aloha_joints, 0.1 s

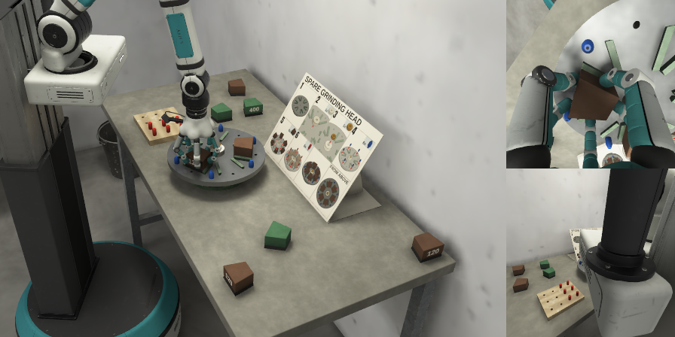R joints 7 36 132 -1 11 -29, 415 -42 109, 0 0 -100, 92 39 0, 58, tips 0 -37 146, 33 -11 146, 23 31 146, -21 29 145, -35 -12 146. Torso joints 822. Base. Camera 629 -1442 1082, -3 81 -58, 100 5 2
[0.114, 0.634, 2.312, -0.015, 0.196, -0.500, 0.37, 0.000, -0.037, 0.146, 0.033, -0.011, 0.146, 0.023, 0.031, 0.146, -0.021, 0.029, 0.145, -0.035, -0.012, 0.146, 0.822, 0.000, 0.000, 0.000]

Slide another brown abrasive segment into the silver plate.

[0.117, 0.633, 2.314, -0.010, 0.190, -0.505, 0.37, 0.000, -0.038, 0.146, 0.034, -0.011, 0.146, 0.024, 0.031, 0.146, -0.021, 0.030, 0.145, -0.036, -0.012, 0.146, 0.822, 0.000, 0.000, 0.000]
